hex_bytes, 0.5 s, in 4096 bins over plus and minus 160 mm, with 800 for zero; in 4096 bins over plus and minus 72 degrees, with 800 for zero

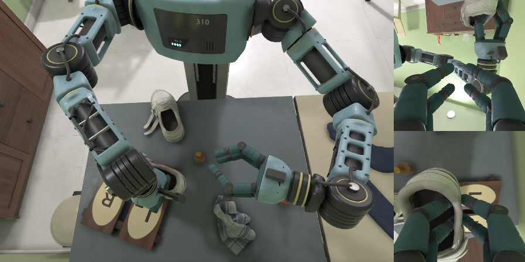R -141 594 80, -2 100 -1, -34 -2 -94, 2, tips 18 -10 130, 19 8 130, -19 9 131, -19 -5 130. L 18 446 114, -92 18 35, -35 0 -94, 14, tips 18 15 131, 19 -15 131, -19 -15 131, -19 15 132. Base. Camera 795, -6 92 39, 100 6 0

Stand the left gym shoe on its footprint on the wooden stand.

8406D5A157EF815384FFF800800800800800800800800800800800800800800800800800800DFB800800800800800800800800800800800800800800800
